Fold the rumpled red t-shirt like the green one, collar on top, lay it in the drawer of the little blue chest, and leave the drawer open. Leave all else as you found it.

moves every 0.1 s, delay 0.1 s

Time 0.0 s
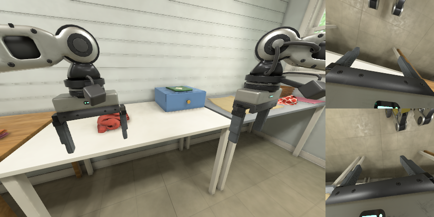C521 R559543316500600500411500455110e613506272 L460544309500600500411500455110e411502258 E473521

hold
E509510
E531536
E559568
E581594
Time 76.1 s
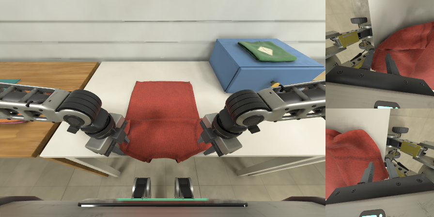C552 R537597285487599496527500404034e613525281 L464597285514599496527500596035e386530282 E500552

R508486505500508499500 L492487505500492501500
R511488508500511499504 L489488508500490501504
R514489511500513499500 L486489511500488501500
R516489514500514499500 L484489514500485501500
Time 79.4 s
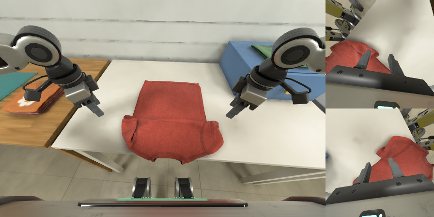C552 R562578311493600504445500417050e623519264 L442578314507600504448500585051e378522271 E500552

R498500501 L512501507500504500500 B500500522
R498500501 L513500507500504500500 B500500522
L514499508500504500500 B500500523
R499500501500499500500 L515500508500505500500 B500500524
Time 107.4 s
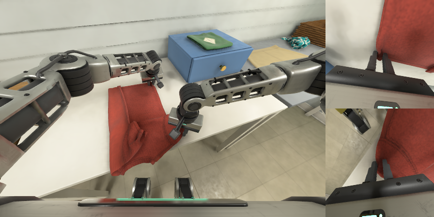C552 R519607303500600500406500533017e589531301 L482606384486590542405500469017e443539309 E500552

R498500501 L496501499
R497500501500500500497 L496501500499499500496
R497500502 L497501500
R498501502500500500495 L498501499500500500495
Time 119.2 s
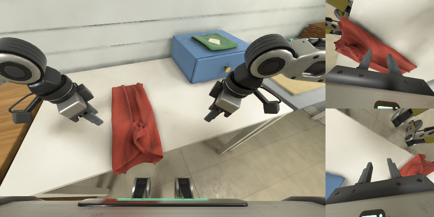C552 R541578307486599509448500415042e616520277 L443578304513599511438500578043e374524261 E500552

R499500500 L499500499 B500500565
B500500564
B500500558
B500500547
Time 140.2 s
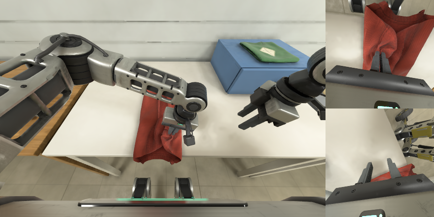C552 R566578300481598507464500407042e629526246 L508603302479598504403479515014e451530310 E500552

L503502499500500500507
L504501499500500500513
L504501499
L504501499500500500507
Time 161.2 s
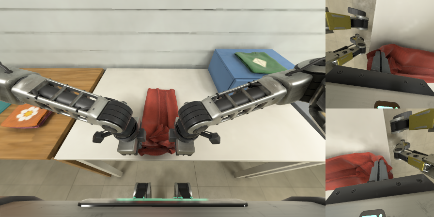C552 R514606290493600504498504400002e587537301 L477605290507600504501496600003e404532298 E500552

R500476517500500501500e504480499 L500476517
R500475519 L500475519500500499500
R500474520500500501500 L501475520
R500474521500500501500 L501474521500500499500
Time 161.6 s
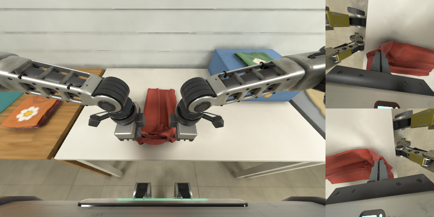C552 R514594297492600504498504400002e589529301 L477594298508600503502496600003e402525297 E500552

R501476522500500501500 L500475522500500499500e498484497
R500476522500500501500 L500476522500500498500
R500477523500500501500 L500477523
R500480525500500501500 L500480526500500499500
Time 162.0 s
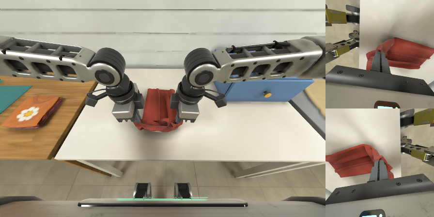C552 R514584307490599504498504400002e591523300 L477584307510599503502497600003e401519295 E500552

R501482529500500502500 L501482529500500499500
R501483532 L501483532500500499500
R501484533500500501500 L500484534500500499500
R500485533500500501500 L500485533501500499500
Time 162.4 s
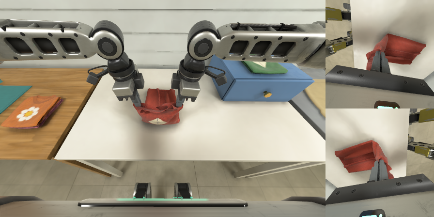C552 R515576320488599504498503400002e591521299 L477576320512599503502497600003e402517296 E500552

R500486531500500501500 L500486530501500499500
R500488526 L501488526500500499500e506495503
R500491520501500501500 L501491520500500499500e507494503
R500495511 L500495511
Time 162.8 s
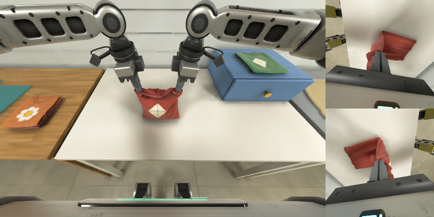C552 R515570332487599503498503400002e588519301 L477570333514599503502497600003e405515298 E500552

hold
hold
hold
hold
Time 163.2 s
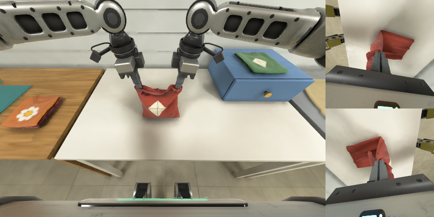C552 R515569334486599504498504400002e588519301 L477569334514599503502496600003e406514298 E500552

hold
hold
hold
hold
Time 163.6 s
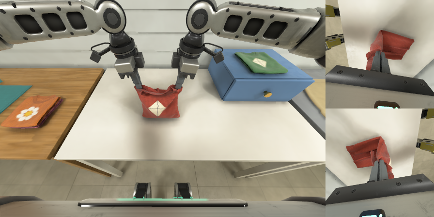C552 R515569334486599504498504400002e588519301 L477569334514599503502496600003e406514298 E500552

hold
hold
hold
hold
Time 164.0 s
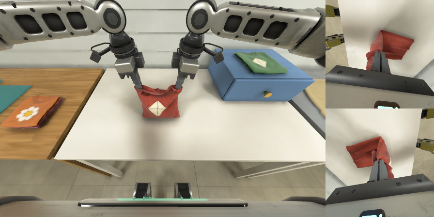C552 R515569334486599504498504400002e588519301 L477569334514599503502496600003e406514298 E500552

hold
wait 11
R501503512501501500500e497498501 L500503513501499499500
R501507525503501501500 L501507526503499499500
R501511536504500501500 L501511536504500499500
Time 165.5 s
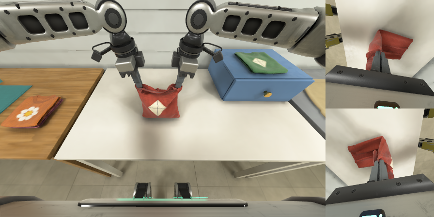C552 R515570338486599505497505400002e587518302 L477570338515599505501495600003e407514299 E500552

R501512541505500501500 L501512541505499499500
R502513543505501500500 L501513543506499499500
R501515542506501501500 L501515541506499499500e518508510
R501519537506501501500 L501519537506499499500
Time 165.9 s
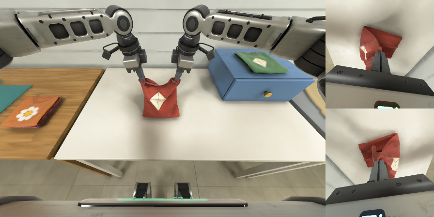C552 R516575355485598512496511401002e582522304 L478575355516598511500488599003e413519303 E500552

R501522533506501501500 L501523533506499499500
R501526530505501501500 L500526530505499499500
R500528529505501501500e485513504 L501527529505499499500
R501529527505501500500e485513503 L501529527505499499500
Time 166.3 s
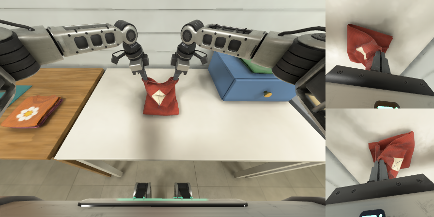C552 R516586369484597519495518402002e576528306 L478586370517597519498481598003e420524306 E500552

R501529524505501500500e484516503 L501530524505499500500
R501531520504501500500e484519502 L501531520504499500500
R500532517504501501500e485517501 L501532517504500500500
R500534513 L500534513503500500500
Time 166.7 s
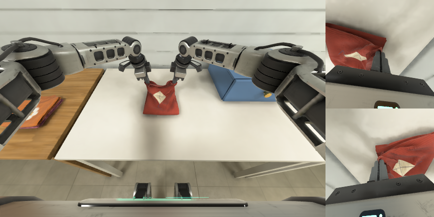C552 R516599379484595525494524403002e568535308 L479599379517595524497476597003e427532308 E500552

R500531511502500500500 L500532511502499500500
R500528507 L501528507
R501524504 L501524504501500500500
R500520502501500500500 L500520503
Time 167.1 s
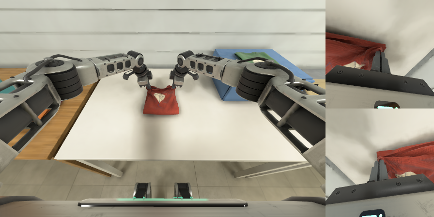C552 R517613383484595527494526404002e561543307 L479613383517595527497473596003e435541308 E500552

R500516502 L500516502
R500509501 L500509501
L500503500
R500501500
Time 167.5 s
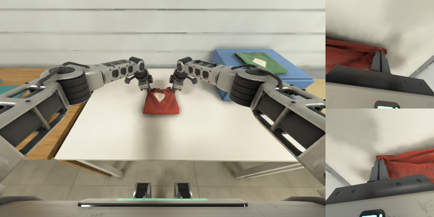C552 R517618384484595528494527404002e558547307 L479618384517595527497473596003e438546307 E500552

hold
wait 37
R500501502500500500510 L500501502501500500510
R500501504501500500512 L500501504501500500512
R499501505 L500501505501500500500
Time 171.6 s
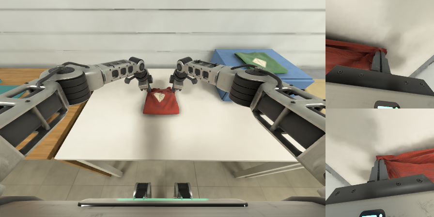C552 R517618384484595528494527404010e557547307 L479618384517595528497472596003e438546307 E500552

R500501506502501500508 L500500506501500500508
R500500507 L500500507502499500500
R500501507502500499500 L500500507502499500500
R500501508503500499500 L500500508503499500500
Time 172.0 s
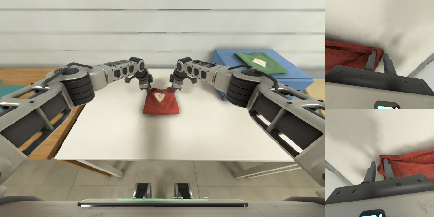C552 R517618386484594530493529405022e555547307 L479618387517594529497471596023e441546308 E500552

R501500509504501500500 L500499509504500500500
R501499509505501500500 L500499509505500500500
R500499508505501500504 L500499509505499500504
R500499508505501500500 L500499508505499500500
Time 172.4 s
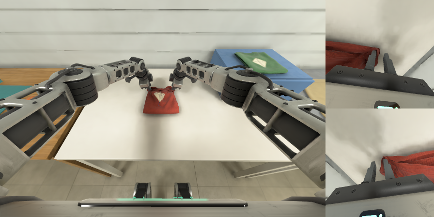C552 R517618390485592535492534406022e552547306 L479618390517592535496465594023e443547307 E500552

R500498506505501500500 L500497506505499500500
R501493502503501501500 L498493502503499499500
R503487499502500502504 L498488499502500497504e481489502
R504483496502500503500 L497484496502500497500
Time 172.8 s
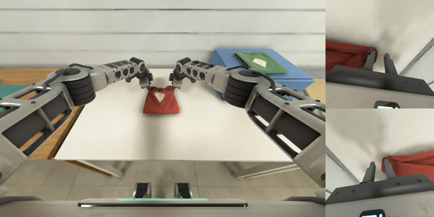C552 R517616392485590541491540409026e555547306 L479616392517590541494460591027e440546307 E500552

R503481494502500503500e527486502 L496481494501499497500
R503480494501500503500 L496479494
R503480494500501503504 L496480494501500498504
R503483495500501502500 L497483495501500498500
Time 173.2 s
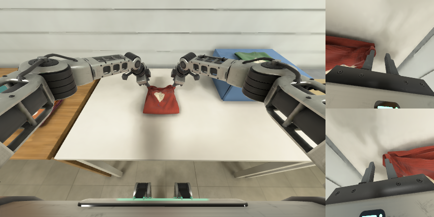C552 R518608390481588544489542410030e566542307 L477608391520588543492458590031e431540308 E500552

R503487497501500501500 L498487496501500498500
R501493498 L499492498
R500498499
hold
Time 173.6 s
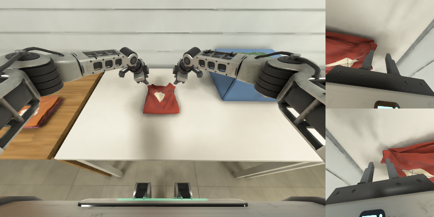C552 R520602388479587545488543411034e572539306 L476602389522587544491457590035e425536307 E500552

hold
R500500500
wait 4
R498501497498499501500 L503501497497501499500
R495501493495498503503 L506501493495502497500
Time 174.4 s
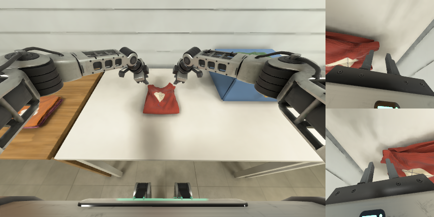C552 R519602388479587544488542410034e572539306 L476602389523587543491458590035e425536307 E500552

R492502489493497504500 L508502489493503496500
R491502487492497504500 L508502487492503496503
R490502485490497505500 L510502485490503496500
R489502484489497505500 L512502484489504495500
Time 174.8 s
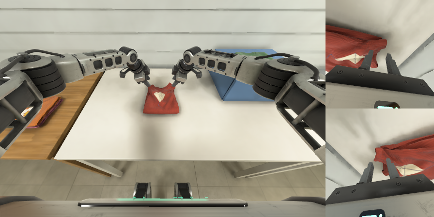C552 R516603383472590533489532406037e571540306 L480603384529590532493468595038e425538307 E500552

R488503483490496505500 L512503483489504495500
R489503483490496506503 L511503484490504495500
R490503485490497506500 L510502485491503495500
R491502487491497505500 L510502486491503496503
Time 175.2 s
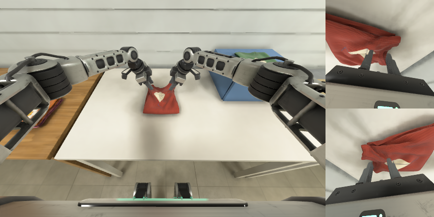C552 R511604376463591517492516402040e570542306 L485604377537591516496484599038e428540307 E500552

R492503488492497503500 L508503488492503496500
R494503490494498503500 L506504490494502497500
R497507495 L503507495497501499500
R499511499 L502511498
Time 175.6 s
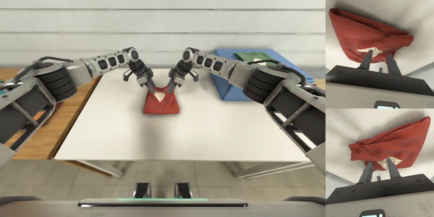C552 R508606371458590507495505400040e567544306 L488606372542590505499495600041e430542307 E500552

R500515500 L500515500
R500517500 L499517501
R500517500 L500517500
R500517500 L500517500
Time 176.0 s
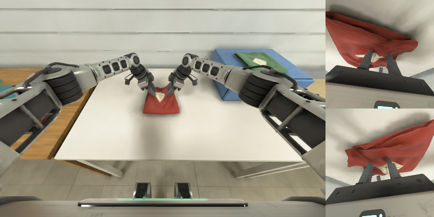C552 R508612371458590506495505400040e565547306 L488612372542591505500495600041e432546307 E500552

R500514500 L500514501
R500511500 L500511500
R501507500 L500506500
hold
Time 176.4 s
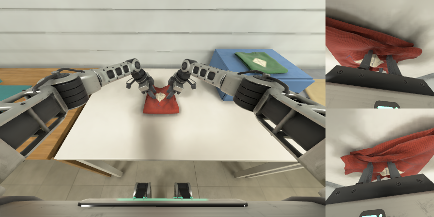C552 R508618371458590507495505400040e563551305 L488618372542591505500495600041e435549306 E500552

hold
R500500500 L500500500
R500496500e500494502 L500495500e497494502
R500490500 L500489500
R500484501 L500484500
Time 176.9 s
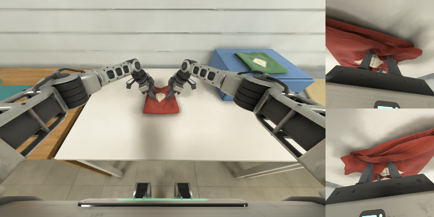C552 R508617371458590506495505400040e563550305 L488617372542591505500495600041e435548306 E500552

R500483500 L500483500
R499483500 L499484500
R500487498 L501486498
R502492486 L505492485
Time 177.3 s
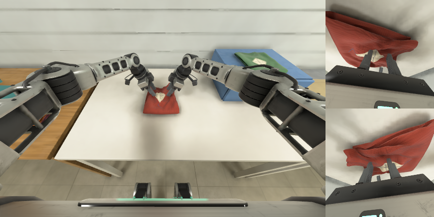C552 R508611371458590507495505400040e566547306 L488611372542591505500495600041e432545307 E500552

R503497472 L509498470
R503500464e535497492 L510500461e470494494
R502501466e529496492 L510501463e477493494
R501505479499499500500 L507505477
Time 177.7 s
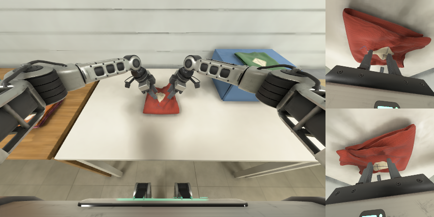C552 R509609361458590507495506400040e578545303 L491609361542591505499495600041e422543305 E500552

R500511492 L503511492
R500517499 L500516499
R500518501 L500518500
R500516500 L500516500
